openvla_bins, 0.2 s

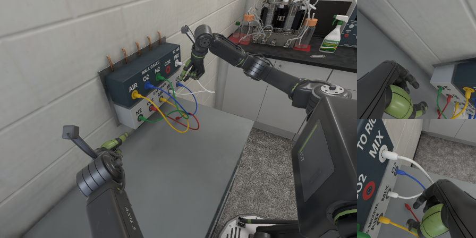R 24 -189 859, -59 70 41, 52 -7 85, 12, tips 15 28 124, 15 66 126, 6 43 74, -10 40 66, -21 39 60. L -179 60 560, 29 -42 86, 77 -43 -47, 17, tips 15 -24 124, 15 -69 125, 7 -43 74, -10 -40 66, -21 -39 59. Base. Camera 694, -4 -75 -66

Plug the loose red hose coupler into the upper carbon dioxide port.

141 152 129 114 146 117 31 128 128 128 128 128 128 128 128 128 128 128 128 128 128 128 128 128 128 128 128 128 44 128 128 128 128 128 128 128 128 128 128 128 128 128 128 128 128 128 128
